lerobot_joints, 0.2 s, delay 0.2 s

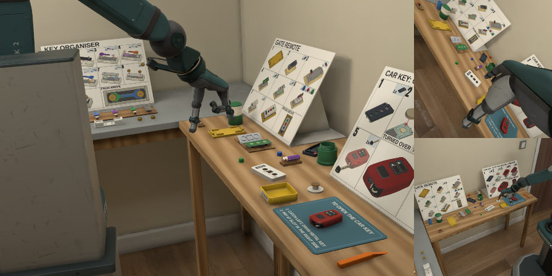R joints 61 -6 133 16 0, 276 -361 182, 0 0 -100, 48 -88 0, 72, tips 15 -12 123, 15 105 124, 6 43 74. Torso joints 549. Base. Camera -802 -199 514, 94 -13 -32, -16 -99 -7
{"j1.pos": 61.2, "j2.pos": -6.0, "j3.pos": 133.3, "j4.pos": 15.6, "j5.pos": -0.1, "grip.pos": 75, "thumb_x.pos": 15.2, "thumb_y.pos": -12.3, "thumb_z.pos": 123.0, "index_x.pos": 15.3, "index_y.pos": 105.4, "index_z.pos": 123.7, "middle_x.pos": 5.8, "middle_y.pos": 43.2, "middle_z.pos": 74.0, "t1.pos": 549.3, "forward.pos": 0.0, "left.pos": 0.0, "turn_left.pos": 0.0}

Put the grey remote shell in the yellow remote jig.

{"j1.pos": 61.0, "j2.pos": 4.2, "j3.pos": 126.1, "j4.pos": 12.5, "j5.pos": -1.0, "grip.pos": 75, "thumb_x.pos": 15.0, "thumb_y.pos": -12.0, "thumb_z.pos": 123.1, "index_x.pos": 16.0, "index_y.pos": 105.6, "index_z.pos": 124.2, "middle_x.pos": 5.8, "middle_y.pos": 43.2, "middle_z.pos": 73.9, "t1.pos": 549.3, "forward.pos": 0.0, "left.pos": 0.0, "turn_left.pos": 0.0}
